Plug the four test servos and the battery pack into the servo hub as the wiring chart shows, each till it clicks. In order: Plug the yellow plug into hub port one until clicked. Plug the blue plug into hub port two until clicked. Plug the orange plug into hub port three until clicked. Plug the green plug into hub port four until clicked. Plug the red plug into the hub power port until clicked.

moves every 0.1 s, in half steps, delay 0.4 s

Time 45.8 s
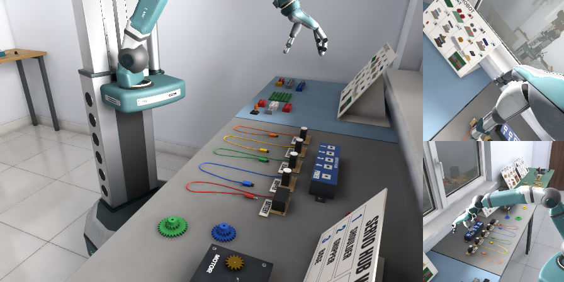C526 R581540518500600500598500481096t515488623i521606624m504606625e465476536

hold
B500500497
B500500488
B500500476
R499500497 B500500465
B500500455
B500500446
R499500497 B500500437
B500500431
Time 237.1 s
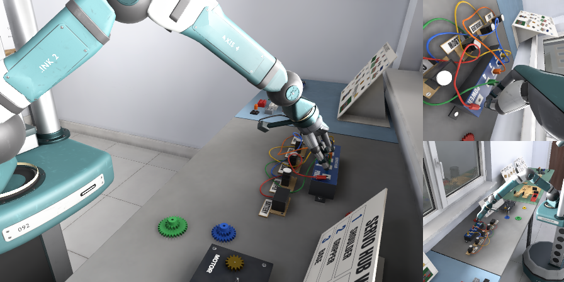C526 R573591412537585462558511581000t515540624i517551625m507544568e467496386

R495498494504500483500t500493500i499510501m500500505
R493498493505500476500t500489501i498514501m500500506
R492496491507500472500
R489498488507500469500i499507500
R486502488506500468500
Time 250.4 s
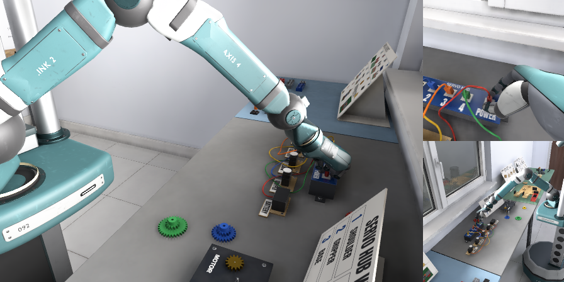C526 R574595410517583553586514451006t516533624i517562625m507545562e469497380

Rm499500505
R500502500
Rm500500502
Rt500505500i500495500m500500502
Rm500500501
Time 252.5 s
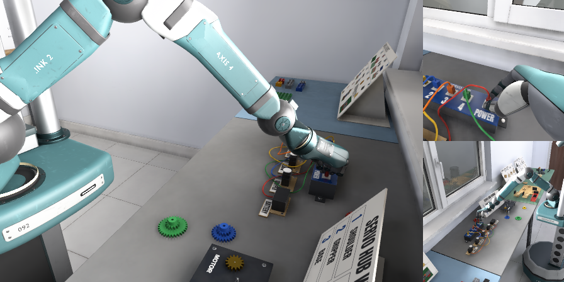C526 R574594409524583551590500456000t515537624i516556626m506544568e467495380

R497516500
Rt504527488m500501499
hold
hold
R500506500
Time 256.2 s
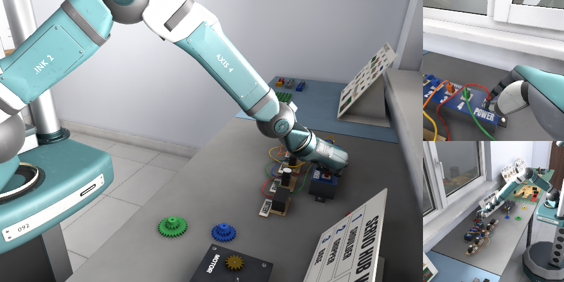C526 R574594409525583551590500456000t517536624i516557626m506545563e468496380

R491474484500502500500t499489500i500511500m500499508
R488462481497500500500m500499507
R481448479493496504500m500500506
R475434482487492506500m500500504
R464428490484488506500m500501502
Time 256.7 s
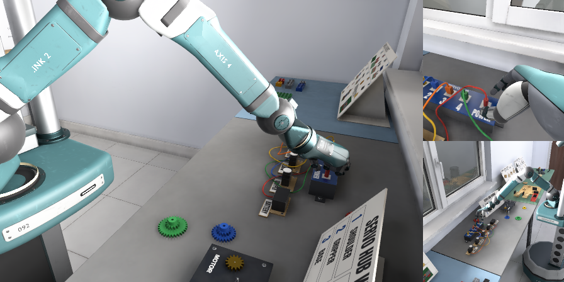C526 R573591407525583550589500455024t516520624i515575625m506543567e465493379

R452430498483484508500
R437436508483480508500
R431446516483478508500
R438456518486480505500
R452468516490484504500
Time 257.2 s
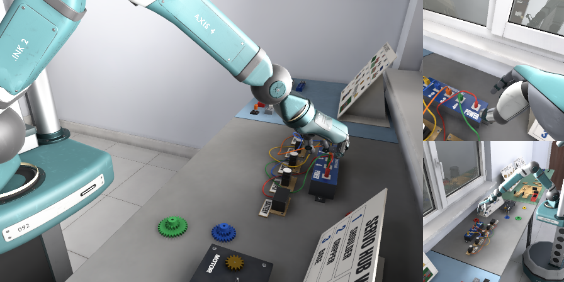C526 R564574403517589542593499464025t516519624i515574626m506543574e453482376

R473482511
hold
R500500503
R501500501499500501500
hold
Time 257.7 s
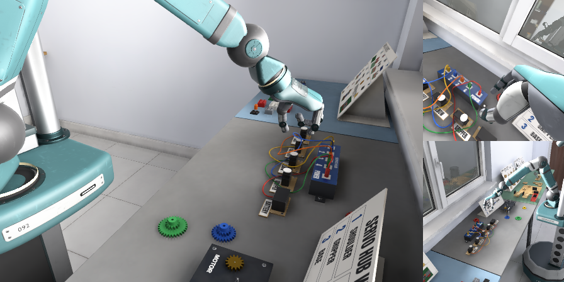C526 R550564406509594534597499478025t516519624i515574626m506544574e441475376

hold
R500500500500500500500
hold
R500502500
hold
hold
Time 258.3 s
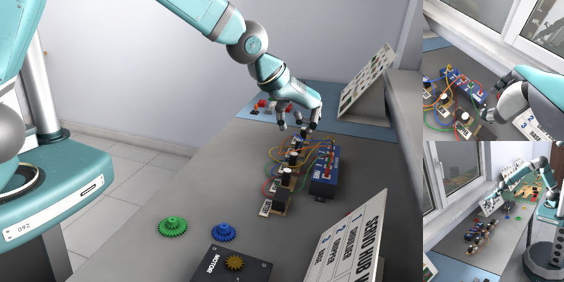C526 R550564406507594533598500478025t516519624i515574626m506544574e440475376

hold
hold
hold
hold
hold
hold
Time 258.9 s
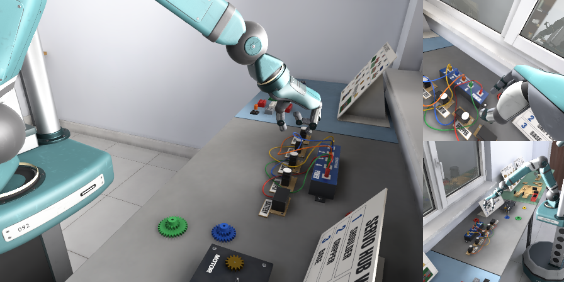C526 R550564406508594533598500478025t516519624i515574626m506544574e440475376

hold
hold
hold
hold
hold
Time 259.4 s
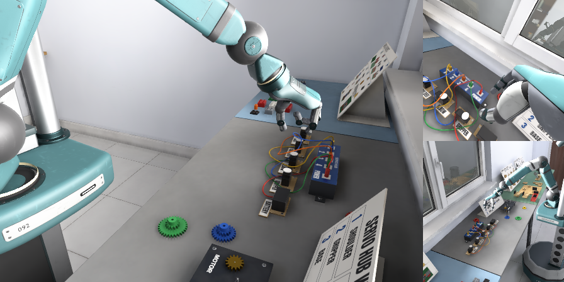C526 R550564406508594533598500478025t516519624i515574626m506544574e440475376

done
